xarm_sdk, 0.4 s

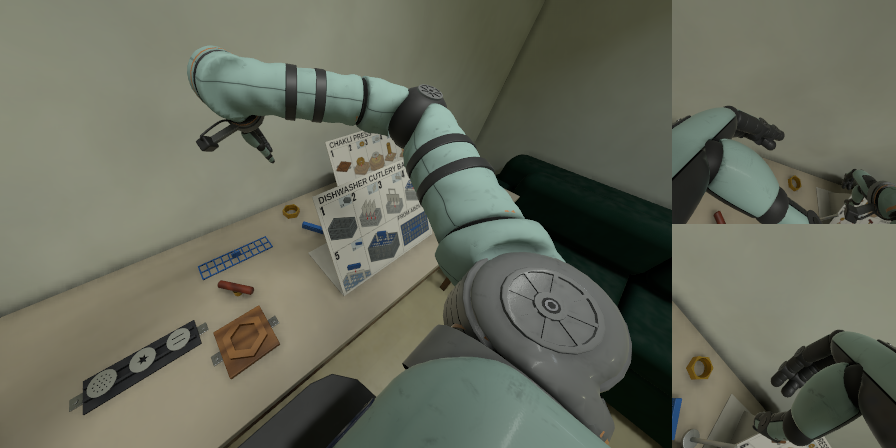R 552 -226 1191, -5 -40 -92, 98 -17 2, 26, tips 13 20 105, 18 58 105, 3 59 105. L 459 88 1364, 7 -97 -22, -90 -16 40, 81, tips 13 10 103, 18 -89 104, 3 -89 105. Base. Head -38 42. Camera 92 -51 1442, 54 -46 -70, -61 -79 4
right.set_servo_cartesian([552.0, -226.4, 1190.7, 178.6, 23.7, 79.5])
right.set_gripper_position(275)
right.move_thumb(12.9, 19.8, 104.6)
right.move_index(17.8, 58.4, 105.5)
right.move_middle(3.4, 58.5, 105.2)
left.set_servo_cartesian([458.6, 87.8, 1364.0, 119.0, -62.8, -22.1])
left.set_gripper_position(850)
left.move_thumb(12.7, 10.3, 103.3)
left.move_index(17.8, -89.0, 104.3)
left.move_middle(3.4, -89.5, 105.3)
base.move(0.0, 0.0, 0.0)
head.move(-38.0, 42.0)

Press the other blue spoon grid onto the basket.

right.set_servo_cartesian([594.4, -139.7, 1168.9, 175.4, 22.7, 80.9])
right.set_gripper_position(278)
right.move_thumb(13.0, 19.6, 104.5)
right.move_index(17.7, 57.8, 105.7)
right.move_middle(2.7, 58.8, 105.4)
left.set_servo_cartesian([458.4, 88.2, 1364.0, 118.9, -62.8, -22.1])
